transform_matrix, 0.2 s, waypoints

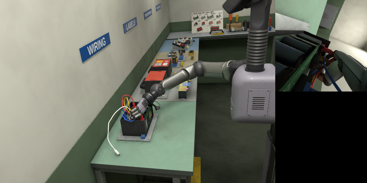R 586 -21 947, 84 25 -49, -21 97 13, 0, tips 11 32 90, 15 49 93, 5 39 52, -9 36 47. Base. Camera 236 927 1523, 27 -87 -40, -96 -24 -12
matrix: -0.502 -0.214 0.838 0.586 0.002 0.969 0.249 -0.021 -0.865 0.127 -0.486 0.947; gripper: 0.000; thumb: 0.011 0.032 0.090; index: 0.015 0.049 0.093; middle: 0.005 0.039 0.052; ring: -0.009 0.036 0.047
base: 0.000 0.000 0.000

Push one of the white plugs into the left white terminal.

matrix: -0.490 -0.222 0.843 0.585 -0.008 0.968 0.250 -0.022 -0.872 0.116 -0.476 0.944; thumb: 0.019 0.055 0.071; index: 0.022 0.022 0.070; middle: 0.006 0.038 0.053; ring: -0.008 0.036 0.048
